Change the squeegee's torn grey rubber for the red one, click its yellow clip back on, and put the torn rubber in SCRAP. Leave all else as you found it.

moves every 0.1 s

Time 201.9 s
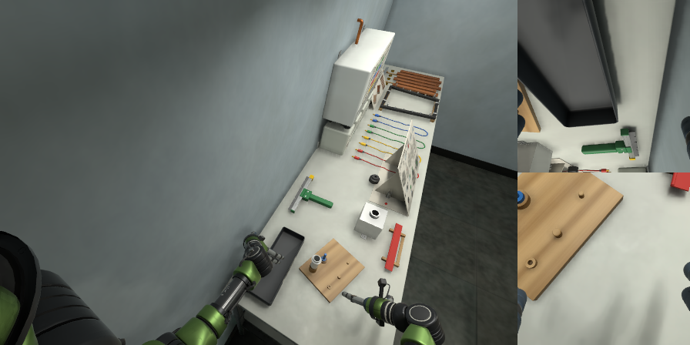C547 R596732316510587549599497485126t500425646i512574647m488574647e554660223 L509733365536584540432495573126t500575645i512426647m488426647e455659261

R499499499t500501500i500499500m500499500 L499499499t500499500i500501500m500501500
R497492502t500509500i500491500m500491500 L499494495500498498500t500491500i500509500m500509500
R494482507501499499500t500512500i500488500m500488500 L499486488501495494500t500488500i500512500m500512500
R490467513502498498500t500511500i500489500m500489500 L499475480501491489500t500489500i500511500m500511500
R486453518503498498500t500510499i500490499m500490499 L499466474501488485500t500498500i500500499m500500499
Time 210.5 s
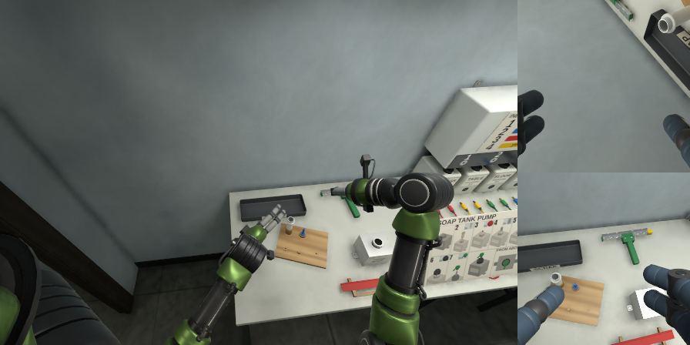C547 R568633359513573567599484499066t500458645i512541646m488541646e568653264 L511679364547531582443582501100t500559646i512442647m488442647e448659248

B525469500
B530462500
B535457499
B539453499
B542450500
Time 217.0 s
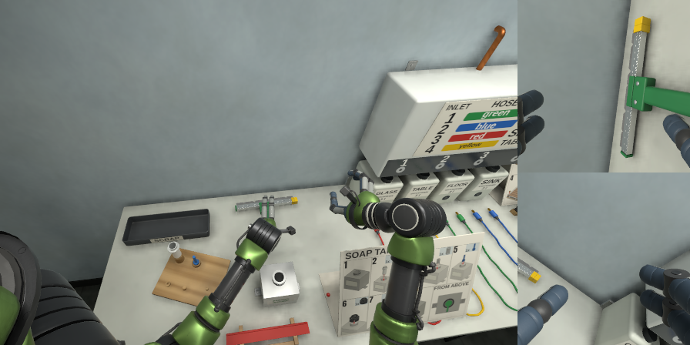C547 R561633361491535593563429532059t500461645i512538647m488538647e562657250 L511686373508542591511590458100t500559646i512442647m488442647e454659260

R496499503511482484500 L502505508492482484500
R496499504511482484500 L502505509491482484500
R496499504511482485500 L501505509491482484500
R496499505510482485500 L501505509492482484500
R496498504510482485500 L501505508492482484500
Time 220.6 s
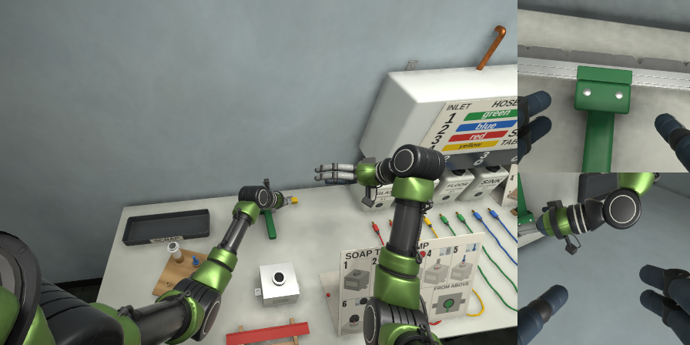C547 R548632367417546530445425463059t500461645i512538647m488538647e569645276 L511708394493591541599500516085t500551646i512449647m488449647e464652287

R495495508506479485500 L496526510500501500500t500495500i500505500m500505500
R495495509506479485500 L497523509t500495500i500505500m500505500
R494495509506479485500 L498517507t500495500i500505500m500505500
R494496508506478485500 L498512505t500495500i500505500m500505500
R493496505506478485500 L499506503t500495500i500505500m500505500
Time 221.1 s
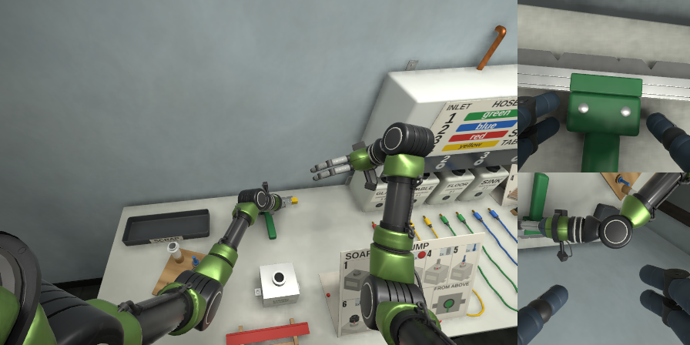C547 R547631370421561511445440442059t500461645i512538647m488538647e568639285 L510716397493591541599500515071t500544646i512456647m488456647e465651291

R493498502506479485500 Lt500495500i500505500m500505500
R493499498505481487500 Lt500495500i500505500m500505500
R493499495504484489500 Lt500495500i500505500m500505500
R495500495 Lt500495500i500505500m500505500
Lt500495500i500505500m500505500
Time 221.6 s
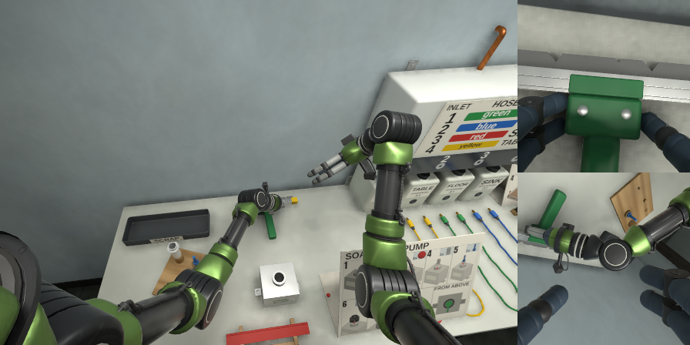C547 R545631370430572498452451427059t500461645i512538647m488538647e566635290 L510716398494591541599500515058t500538646i512463647m488463647e465650292

Lt500501500i500505500m500505500
Lt500493499i500505499m500505499
Lt500478495i500515497m500515497
Lt500465488i500524494m500524494
R499499499t500501501i500499500m500499500 Lt500464487i500527493m500527493
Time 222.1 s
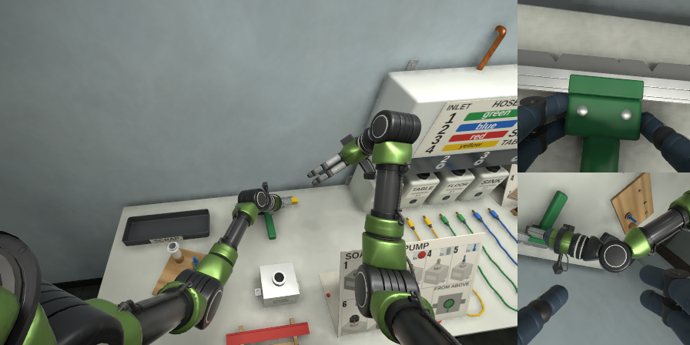C547 R544631370431572498452452427059t500461645i512538647m488538647e566635290 L510716397494591541599500515054t500535645i512464646m488464646e465650292

R494500499501499499500 L500495498t500464486i500529492m500529492
R489502498501498498500t500501500 L500490498t500465487
R482504498501497498500 L499480498501500500500
R477505498500496497500 L498470498502500500500
R475506498500495497500 L491465494506502500500
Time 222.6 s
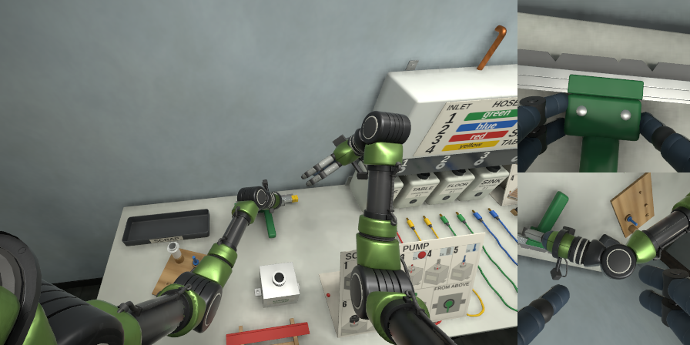C547 R539632369433574496453453425058t500462645i512537647m488537647e563635290 L509711397494590542599500515053t500535645i512464646m488464646e465651290

R473507498501495497500 L483463490511504499500
R473507498501495497500 L473467485517506498500
R472507498501495497500 L468469482521507498500
R473506499501495497500 L464471480524508498500
R473507499501495497500 L464471480524508498500
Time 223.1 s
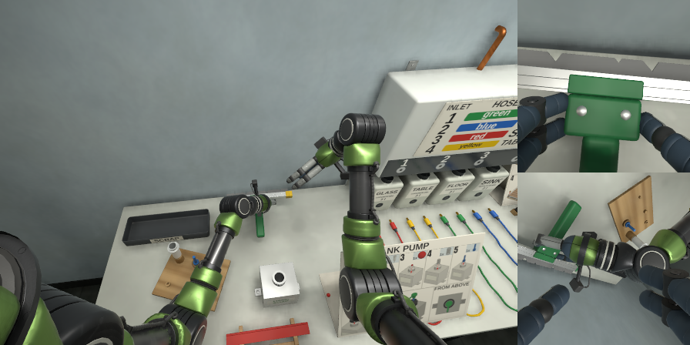C547 R529635369436577492457456421058t500462645i512537647m488537647e558636290 L499698392500578563600495506053t500535645i512464646m488464646e457657275

R473507499501495497500 L464472480525508498500
R473507499502495497500 L464472480525508498500
R473507498502495496500 L464473480525508499500
R473506498502495496500 L464472480524508499500
R473507498501495496500 L464473481524508498500
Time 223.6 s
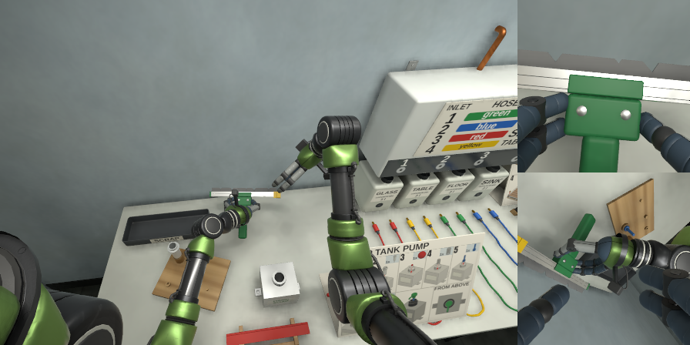C547 R519639369441580489460459418058t500462645i512537647m488537647e552636290 L486687385510554584599492493053t500535645i512464646m488464646e451660256

R473507499501495497500 L464473481524508498500
R473507499501495497500 L464473482525508498500
R473506498502495497500 L464473481525508498500
R474506498502494497500 L464472481525508498500
R473506498502494497500 L464472481525508498500
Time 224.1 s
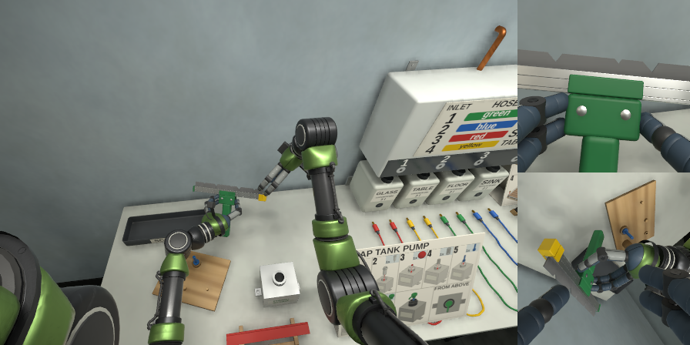C547 R508642369445582486465462414058t500462645i512537647m488537647e546635290 L472677379522524595598494479053t500535645i512464646m488464646e452659244

R474507499502494497500 L464472482525508498500
R474507498502495496500 L465473483525508498500
R477506498502495497500 L468476484523507499500
R481504498502496497500 L474479486519506499500
R488503498 L483486490513503499500
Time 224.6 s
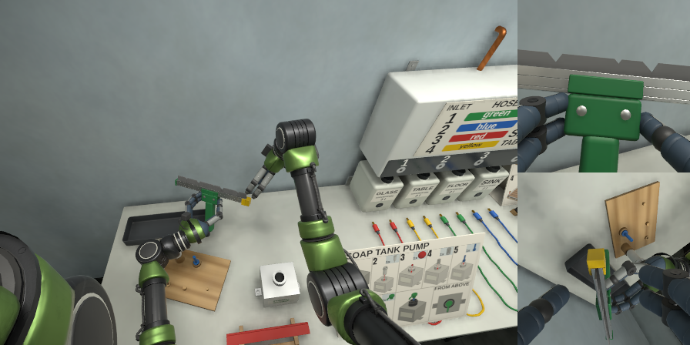C547 R499644369450585485469466411058t500462645i512537647m488537647e541634290 L460667373532495595595499468053t500535645i512464646m488464646e454659244

hold
hold
hold
hold
hold
hold
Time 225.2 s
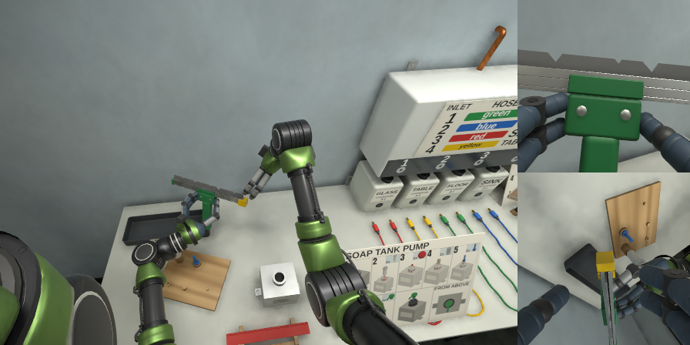C547 R498645369450585485469466411058t500462645i512537647m488537647e540634290 L458666372532491594595500468053t500535645i512464646m488464646e454659245

R497503498t500505500i500495500m500495500 L500498499
R495508496
R491514494501501500500t500505500i500495500m500495500
R488518493t500505500i500494500m500494500
R487520493502501500500t500505500i500494499m500494499
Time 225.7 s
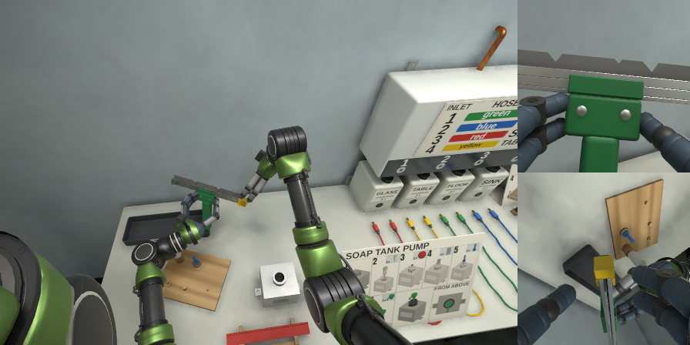C547 R495649368450586486469467411044t500469645i512531647m488531647e540635288 L458665372532491594595500468053t500535645i512464646m488464646e454659245

R487520494t500505500i500494499m500494499
R489519495t500505500i500494500m500494500
R491516496t500505500
R493513497t500505500i500496500m500496500
R495509497t500505500i500495500m500495500
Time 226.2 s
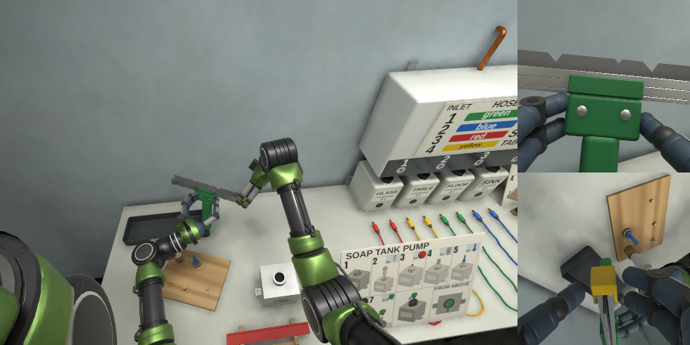C547 R491656367450586487469468411030t500476645i512523647m488523647e538638284 L458665372532491594595500468053t500535645i512464646m488464646e454659245

Rt500505500i500495500m500495500
R499502498t500505500i500495500m500495500
Rt500505500i500495500m500495500
Rt500505500i500495500m500495500
Rt500501500i500495500m500495500
Rt500506497i500495498m500495498
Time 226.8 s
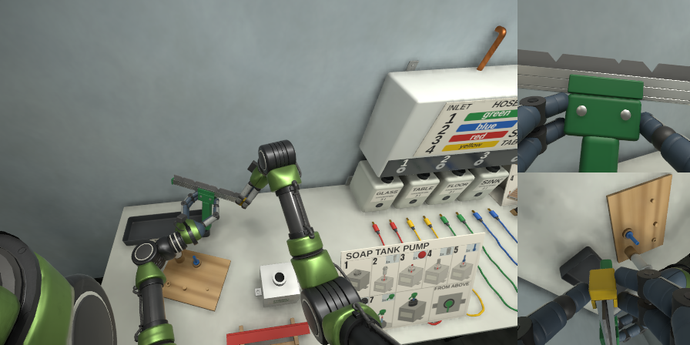C547 R490657367450586487468468411018t500482646i512517647m488517647e538638284 L458665372532491594595500468053t500535645i512464646m488464646e454659245

Rt500519491i500486494m500486494
Rt500530483i500477489m500477489
R502499498t500532482i500475488m500475488
R505499497
R510499496t500530483i500475488
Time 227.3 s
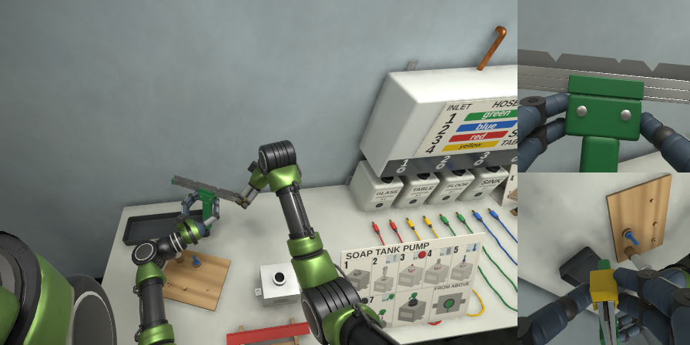C547 R490657366450586487469468411014t500485644i512516646m488516646e538638283 L458665372532491594595500468053t500535645i512465646m488465646e454659245

R516499494
R522499492
R525499491
R523499490
R520499491
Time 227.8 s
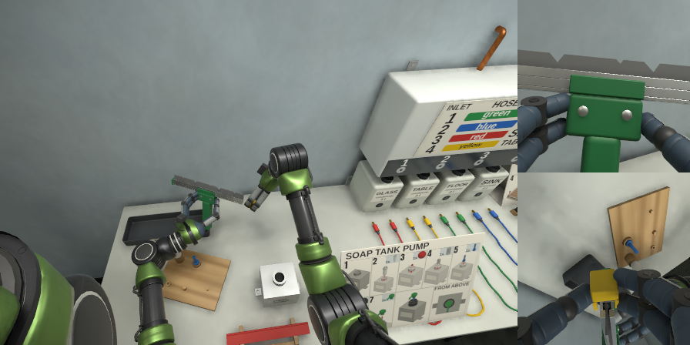C547 R498657364450586487468468411014t500485644i512516646m488516646e542641281 L458665372532491594595500468053t500536645i512465646m488465646e454659245

R517499493
R511499494
hold
R503499498
Rt500529484m500474487
hold
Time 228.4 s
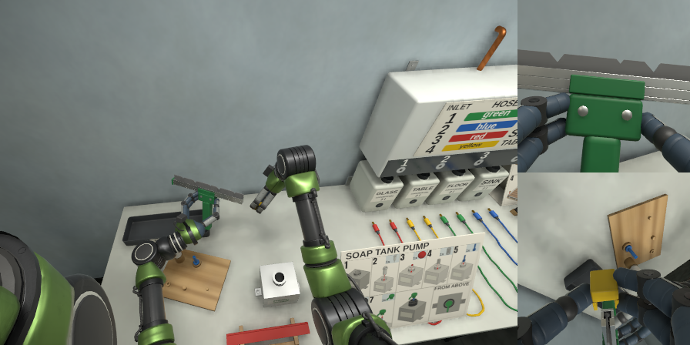C547 R501657363450586487468468411014t500485644i512516646m488516646e544642280 L458665372532491594595500468053t500536645i512465646m488465646e454659245

hold
R501513498502500500500
R501528496504501499500
R501548495507501497500
R501561494509501496500
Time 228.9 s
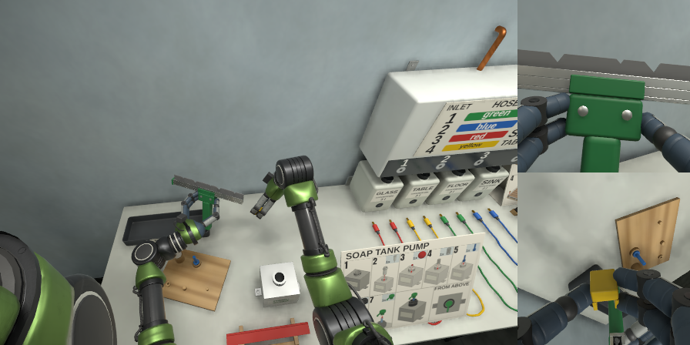C547 R501666362452587491467472410014t500485644i512516646m488516646e544645276 L458665372532491594595500468053t500536645i512465646m488465646e454659245

R501570493510501496500
R501574492511502496500
R501576492512502496500
R501575493512502496500 L501499499
R500572493511501496500
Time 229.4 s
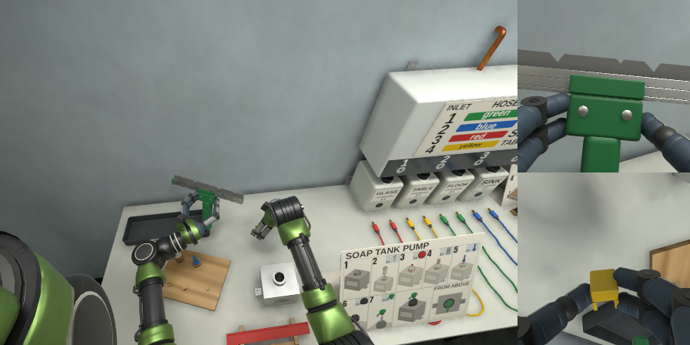C547 R501695361457590504464487407014t500485644i512516646m488516646e546652262 L458665372532491594595500468053t500536645i512465646m488465646e454659245

R500568494509501496500
R500557495507501497500
R501545496
R500531497t500529485i500474487
R501519498
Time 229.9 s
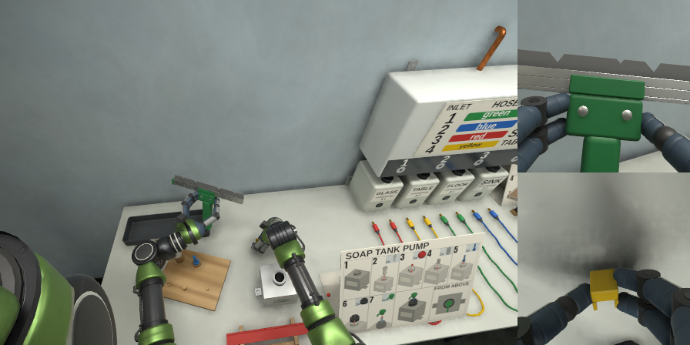C547 R501715360460591511463495407014t500485644i512516646m488516646e547655256 L458665372532491594595500468053t500536645i512465646m488465646e454659245

R500510499
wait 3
Rt500522489i500480491m500480491
R501500499t500508497i500493498m500493498
Rt500499500i500501500m500501500
Rt500498500i500502500m500502500
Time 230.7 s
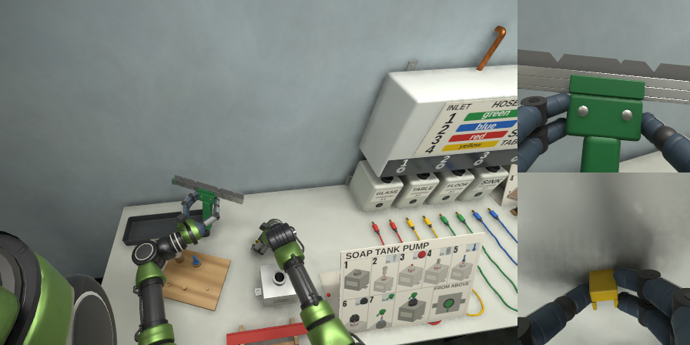C547 R501717360460591511463495407016t500483644i512516646m488517647e547654256 L458665372532491594595500468053t500536645i512465646m488465646e454659245

Rt500498500i500503500m500503500
Rt500497500i500504500m500504500
Rt500492501i500510501m500507500
Rt500492501i500511501
Rt500495501i500511501
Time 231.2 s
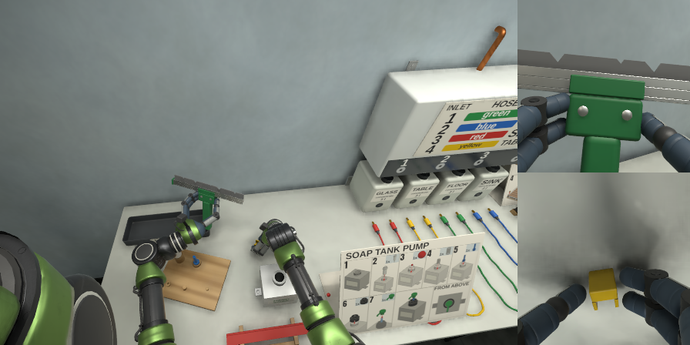C547 R501717360460591511463495407031t500475645i512523646m488524647e547654256 L458665372532491594595500468053t500536645i512465646m488465646e454659245

Rm500502500
Rt500499500i500506500
Rm500501500
Ri500502500
R500499499
R500497499i500499501
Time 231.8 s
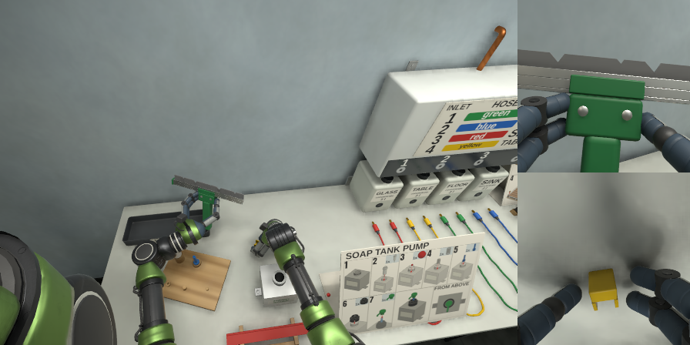C547 R501717360460591511463495407038t500473645i512530646m488526647e547654256 L458665372532491594595500468053t500536645i512465646m488465646e454659245

R500492499
R500484499i500497501
R500469501499499500500i500497500
R499455503497499498500i500497499
R502440506494498496500 Lt500464488m500528491
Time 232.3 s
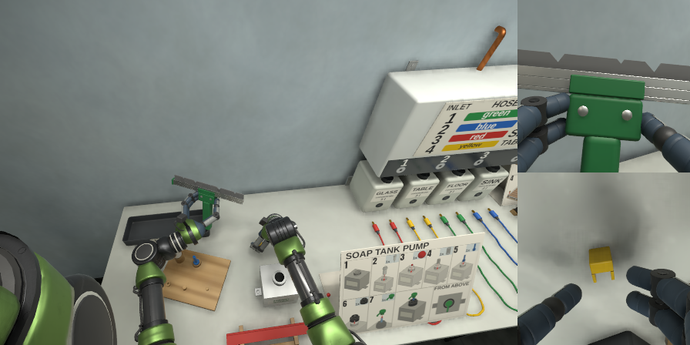C547 R501707360460591510464494407036t500473645i512527647m488526647e547654257 L458665372532491594595500468053t500536645i512465646m488465646e454659245

R505431507492498494500i500499500
R512427507490497493500
R518426506489497493500
R523426505489497493500
R524426505489497493500
